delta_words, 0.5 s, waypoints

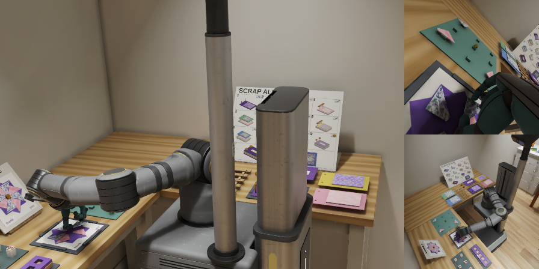R -413 720 1261, 0 100 1, 53 0 85, 18, tips 14 17 91, 14 59 92, 5 37 55. Base. Camera 734, -2 34 94, 100 5 0

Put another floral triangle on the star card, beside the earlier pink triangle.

R left 1 down 10 cw 3 tipleft 1 close 15t500503499i500494499m500500500 B500500500
